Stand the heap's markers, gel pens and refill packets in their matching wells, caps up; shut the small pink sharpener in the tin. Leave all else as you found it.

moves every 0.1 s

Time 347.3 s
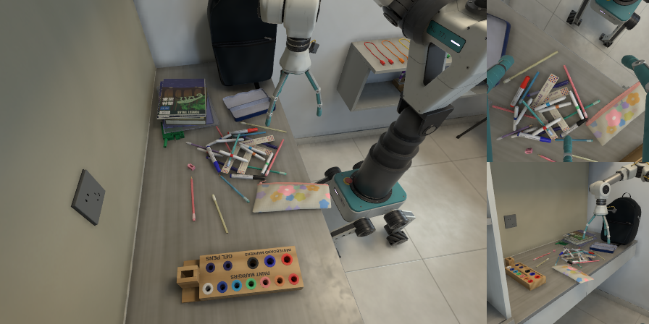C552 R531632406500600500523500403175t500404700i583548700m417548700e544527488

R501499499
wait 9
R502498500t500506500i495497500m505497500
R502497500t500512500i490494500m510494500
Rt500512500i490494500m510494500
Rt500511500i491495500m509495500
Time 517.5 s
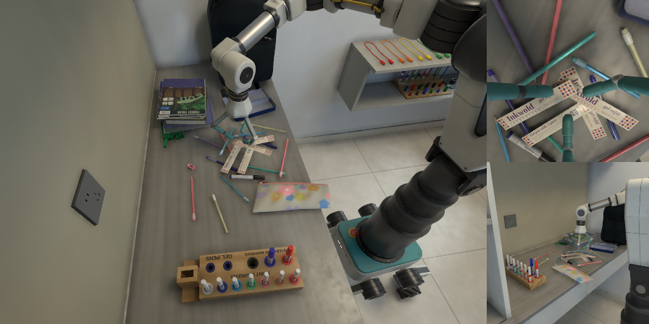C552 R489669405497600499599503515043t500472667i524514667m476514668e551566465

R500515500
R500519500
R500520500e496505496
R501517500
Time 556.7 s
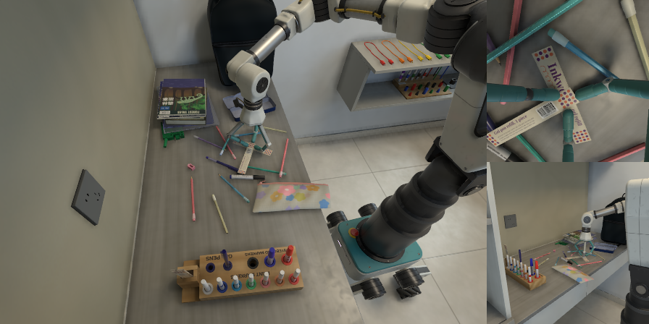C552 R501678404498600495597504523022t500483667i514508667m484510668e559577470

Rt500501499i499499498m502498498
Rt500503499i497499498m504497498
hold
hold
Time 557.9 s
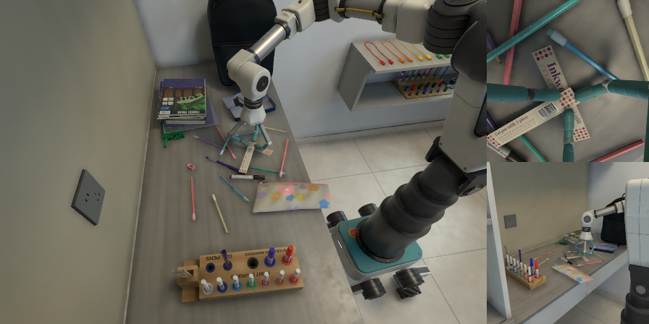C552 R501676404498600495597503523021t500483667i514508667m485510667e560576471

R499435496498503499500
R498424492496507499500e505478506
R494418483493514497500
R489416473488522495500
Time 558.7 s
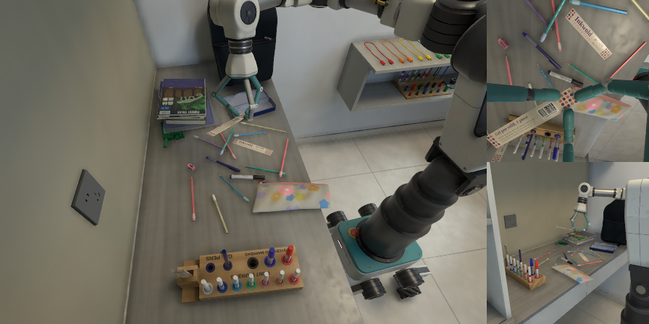C552 R493627386502595469596490475021t500483667i514508667m485510667e556567470

R471462433472550470500
R471479432472549466500
R471493432473546462500
R471500432473543458500e480527475
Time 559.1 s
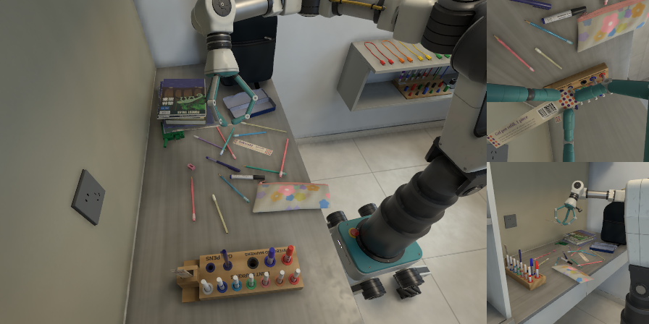C552 R485617365507581441566452442021t500483667i514508667m485510667e548571462

R470503432474539454500
R470505431475536451500
R471505431476532448500
R471506430476528446500
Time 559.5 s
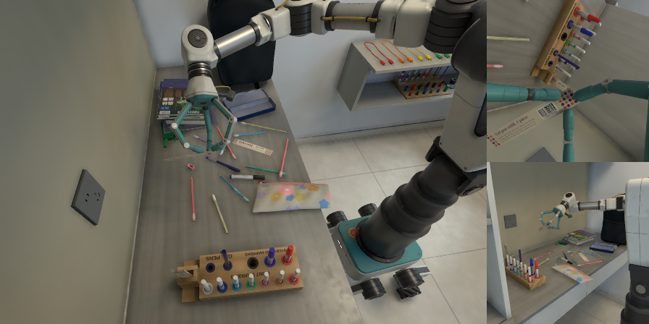C552 R473616338511551415495414449021t500483667i514508667m485510667e540582450

R472505431476523445500
R473505431477518445500
R476506433479512449500
R480506436482508455500
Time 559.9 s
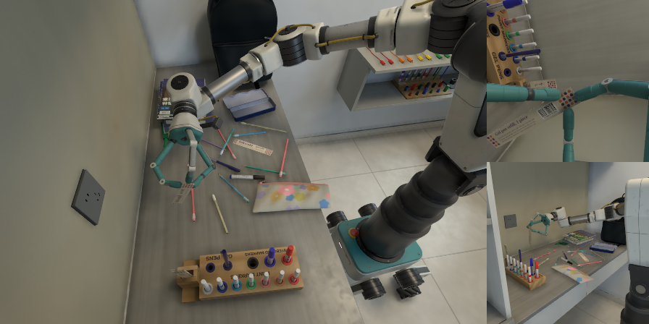C552 R463616315512518402435427478021t500483667i514508667m485510667e533596431

R487507442486505465500
R493506448490503475500
R498506457494502485500
R501505465
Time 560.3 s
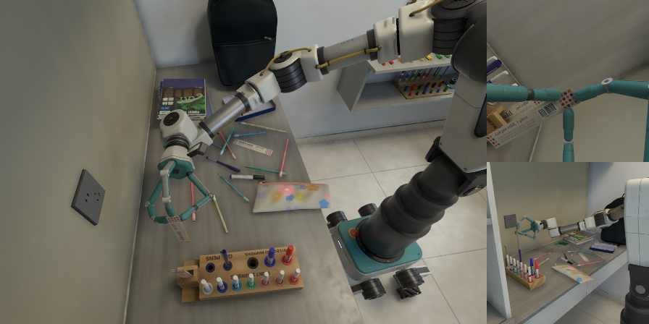C552 R459617297512500401413451490021t500483667i514508667m485510667e530604413

R503504475
R503502484
R503501491500500500500
hold
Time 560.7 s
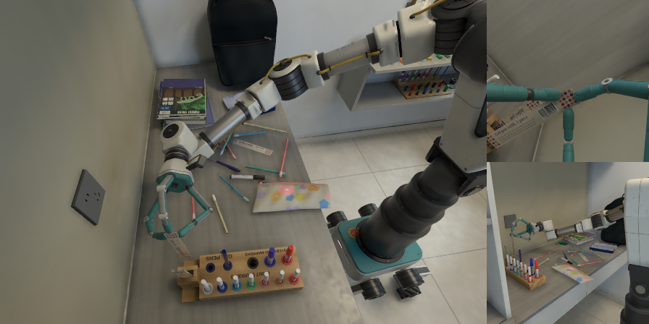C552 R459619291511499401412453491021t500483667i514508667m485510667e529606408

R502499498
hold
hold
R502499498
R502499496
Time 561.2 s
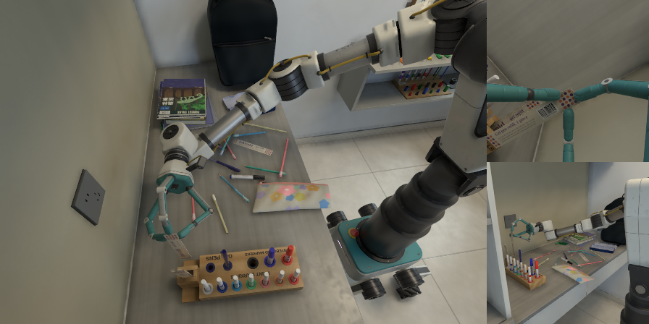C552 R459619290511499401412453491021t500483667i514508667m485510667e529606407

R503499492
R503499489500499500500
R504499486
R504499485
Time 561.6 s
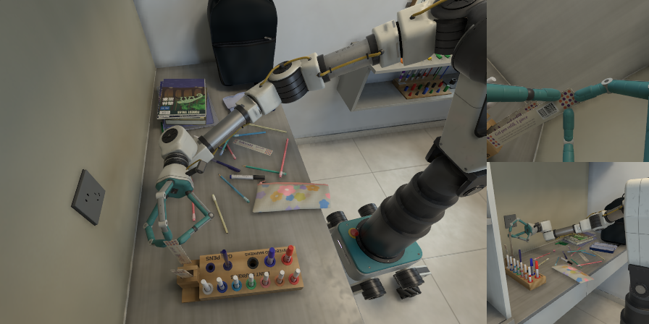C552 R460619287512499401412453490021t500483667i514508667m485510667e529606405

R504499485500499501500
R504499487
R503499491
R502500495501499500500
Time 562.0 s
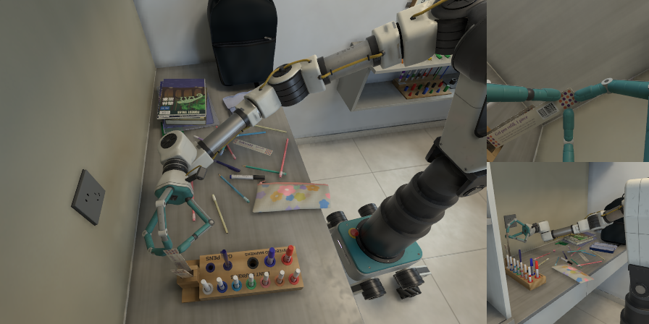C552 R460619283513499401412453489021t500483667i514508667m485510667e528606401

R502502498
R502504499
R502506499500500500500
R501508500
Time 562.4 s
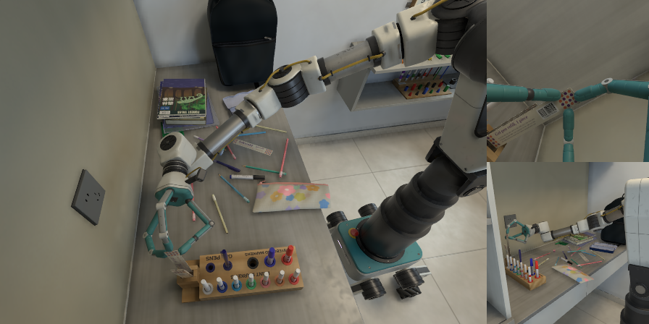C552 R461621283513499401412453489021t500483667i514508667m485510667e528606400

R501511500
R501516499
R502521499
R502524499
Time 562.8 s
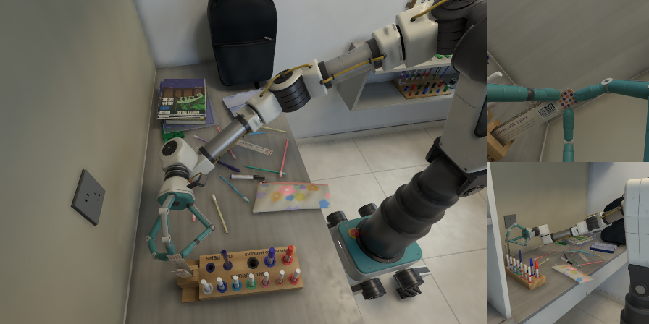C552 R460627283513499401412453489021t500483667i514508667m485510667e529608397

R502525499
R502524500
R502519499
R502513500i499499500m503497499
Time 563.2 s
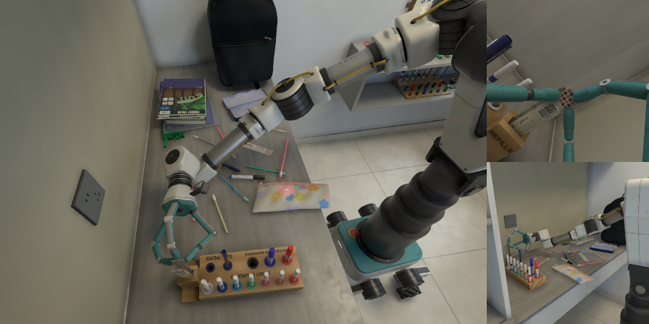C552 R460634283513499401412453489019t500483667i512507666m485510667e530611392

Rt500500499i503501501m500498499
R502502500t500495500i508504502m496501500
Rt500492500i510506501m493503500
Rt500492501i508505501m493504501
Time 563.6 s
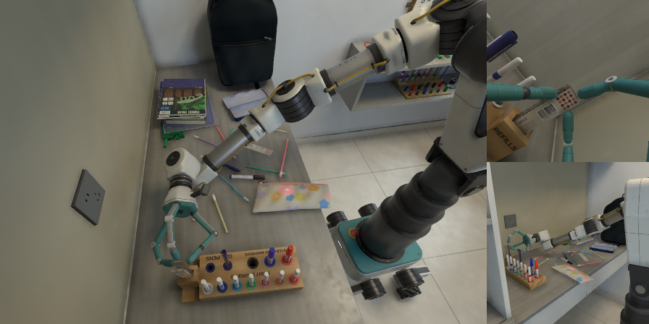C552 R460636283513499401412453489034t500476667i520512667m480512667e531611390

Rt500496500m496502500
Rt500499500
hold
hold
R501497504
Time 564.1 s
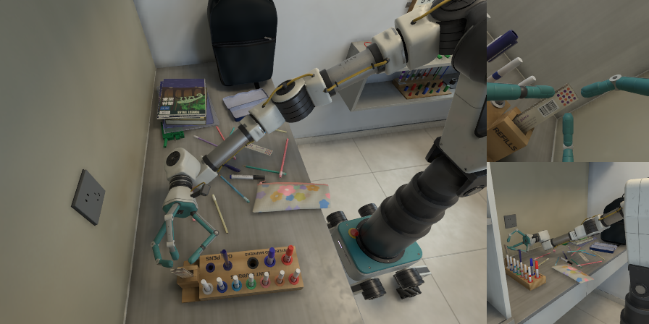C552 R460636283513499401412453489039t500474667i523513667m478513667e531611390

R500496509
R499494518
R499492525
R500491531502500502500
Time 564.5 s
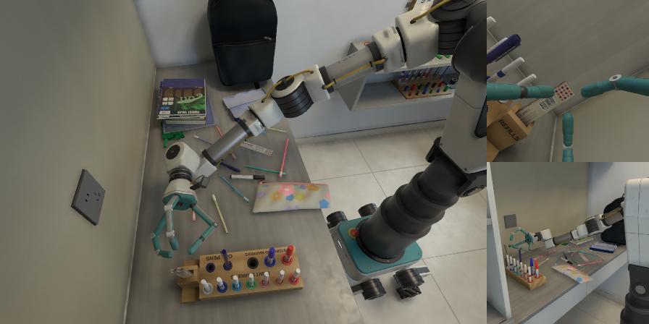C552 R459634289513499401412453489039t500474667i523513667m478513667e531611395

R502491534504499508500
R505493534503497525500
R507494533501494543500t500503500i498499500m502499500
R509495530500491554500t500505500i496497500m504497500
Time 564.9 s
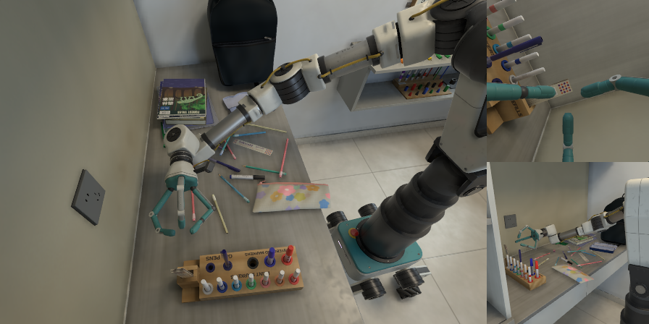C552 R461633300516507401431430484036t500476667i522513667m479512667e530608407

R509495529500489556500t500505500
R511495528501486556500t500505500i496497500m504497500
R511496529501484556500t500502499i497499499m503499499
R512495530501482557500t500507497i491495496m509495496
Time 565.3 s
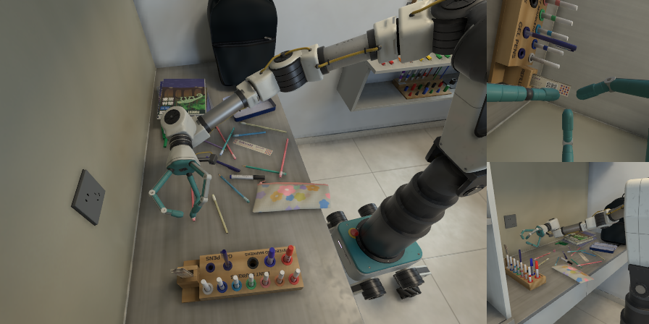C552 R464633308521519404481404477026t500481667i517510667m483509667e530604415

R512496531501480557500t500501500i498499500m502499500
R512495531500478557500t500505498i495497498m505497498
R513495530501475557500t500497502i503502502m497502502
R513495530501473556500m497502502
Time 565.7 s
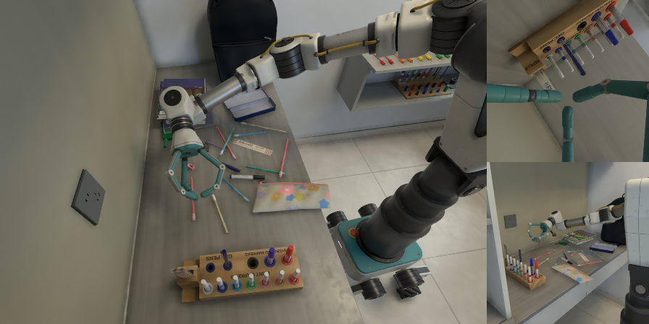C552 R468633320525538411555419481018t500484666i513508666m487508666e530598424

R513494530501471556500
R513496531501468555500
R513495530501466554500
R513496530502463553500
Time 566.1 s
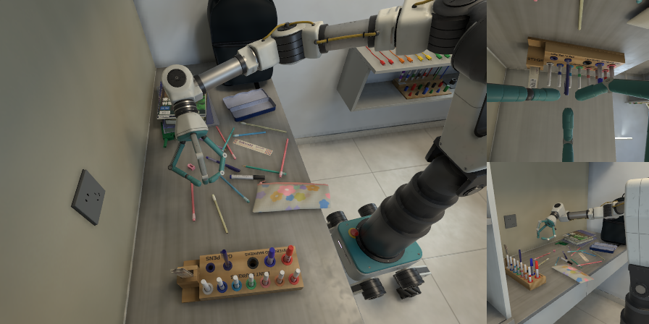C552 R472633330526554420592461503023t500482667i515509667m485509668e532592433

R514497530503461551500e503478521
R514498530504459550500
R515502530505457548500
R515506529507454546500
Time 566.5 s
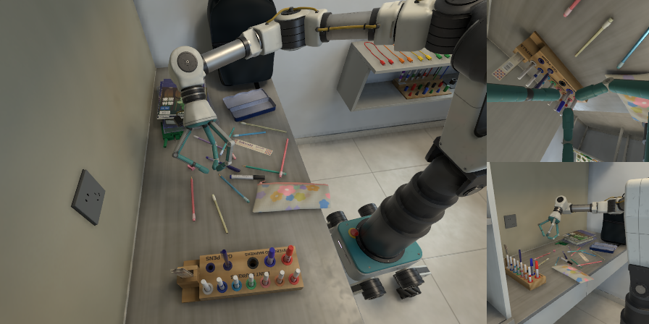C552 R477635342521574436584520551023t500482667i515509667m485509668e533585440

R515510529508452544500
R515514529510450541500
R515518530511448538500
R515520531513446536500
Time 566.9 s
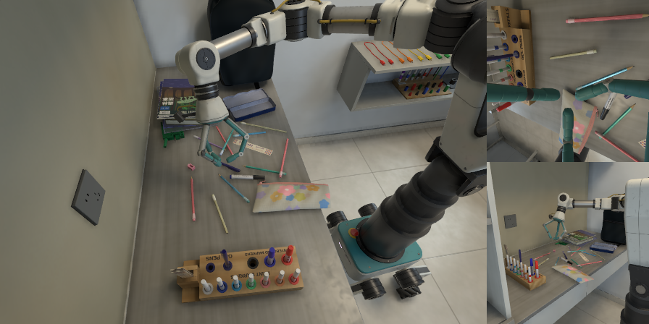C552 R480640352514587454536539585023t500482667i515509667m485509668e536581446

R516523531515444533500
R516525530516443530500
R516526529517443525500e505492509
R514528528517441520500e502495504
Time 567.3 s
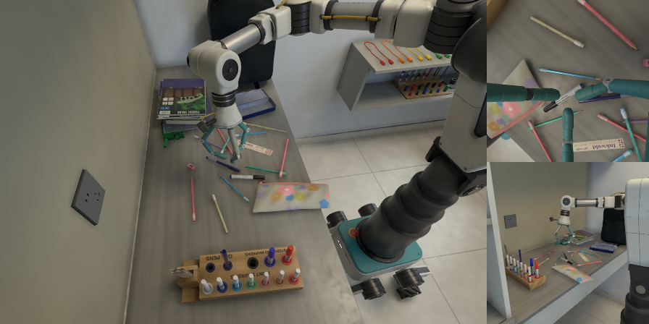C552 R485650365502598479458520588023t500482667i515509667m485509668e538578450

R513532526518441514500e499497500
R511538522516454507500
R508540517514471502500
R506535511
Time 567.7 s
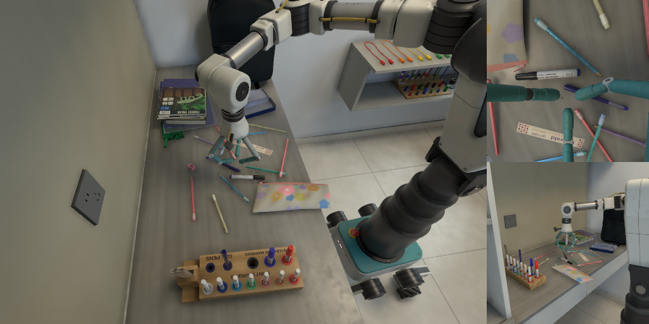C552 R488663374500600497420502559023t500482667i515509667m485509668e538578449

R504526506505496500500
R503515502
hold
hold
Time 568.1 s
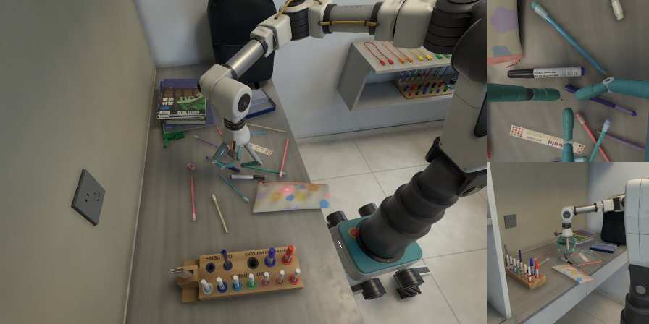C552 R489668375500600500419500558023t500482667i515509667m485509668e537581448

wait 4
R500498500
hold
hold
hold
R501501499
R501505499
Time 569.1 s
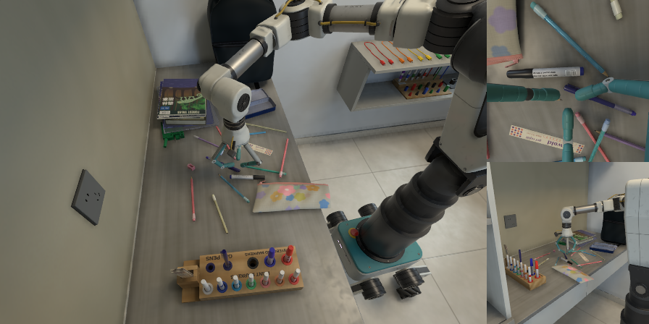C552 R488668375500600500419500558023t500482667i515509667m485509668e537581448

R501512499500499500500
R500517499
R501521499
R501521499
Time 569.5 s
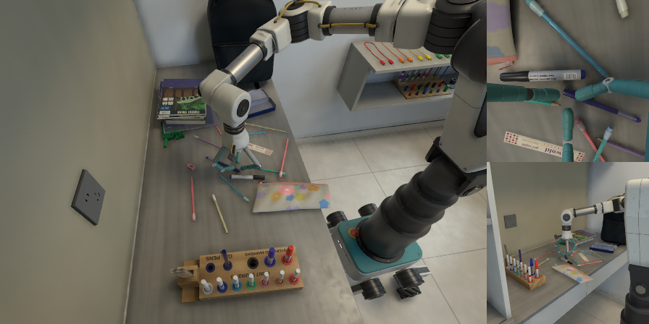C552 R488672375500600500418500558023t500482667i515509667m485509668e537583447

R501517499
R501512500
hold
hold
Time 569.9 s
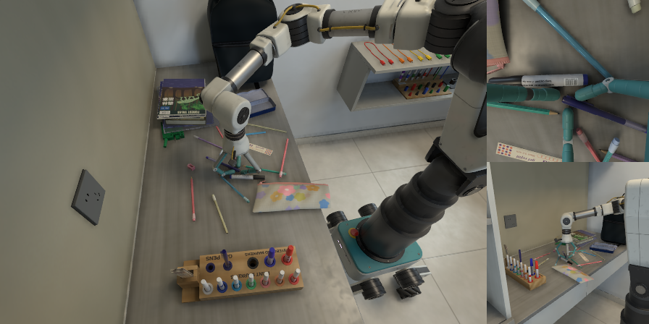C552 R488679375500600500418500557023t500482667i515509667m485509668e537585446

hold
R501499499t500503500i498499500m502498500
Rt500505500i496498500m504497500
Rt500505500m504497500
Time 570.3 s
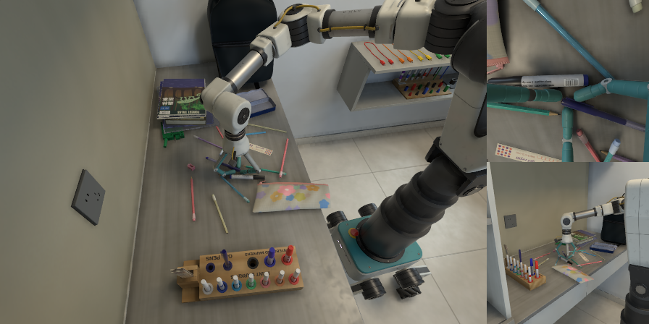C552 R488679375500600500418500557016t500486667i513507667m487507668e537585446

Rt500505500i496498500m505498500
Rt500505500i500500501m501500499
Rt500501499i499499499m502499498
Rt500501498i496497497m504497497
